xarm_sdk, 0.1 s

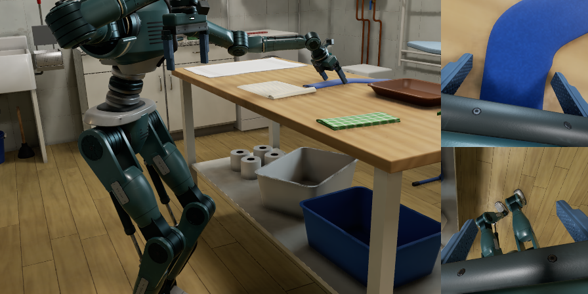R 330 -267 771, 0 0 -100, -34 -94 0, 110. L 552 689 556, 38 45 -81, 77 -63 1, 110. Camera 860 -1364 944, -36 88 -31, 93 37 -5
right.set_servo_cartesian([329.7, -267.4, 770.9, -179.8, -0.2, -19.8])
right.set_gripper_position(850)
left.set_servo_cartesian([552.3, 689.0, 556.0, 179.3, -36.2, 51.1])
left.set_gripper_position(850)

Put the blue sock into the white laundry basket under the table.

right.set_servo_cartesian([329.6, -267.5, 770.9, -179.8, -0.2, -19.8])
left.set_servo_cartesian([552.2, 689.0, 554.0, 179.2, -36.2, 51.1])
